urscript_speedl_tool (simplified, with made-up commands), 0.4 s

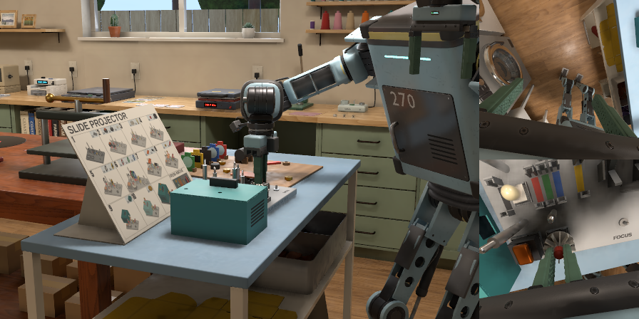R 55 394 1546, 0 100 0, 44 0 90, 14. L 383 83 1167, 0 100 0, -56 0 83, 110. Base. Camera 1282, 0 22 98, 100 0 0

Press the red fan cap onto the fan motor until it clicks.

right: speedl(in_tool([0.000, 0.000, 0.015, 0.00, 0.00, 0.00]), a=5)
right: rq_move(254)
left: speedl(in_tool([0.000, 0.000, 0.000, 0.00, 0.00, 0.00]), a=5)
left: rq_move(0)
set_base([0.000, 0.000, 0.000])
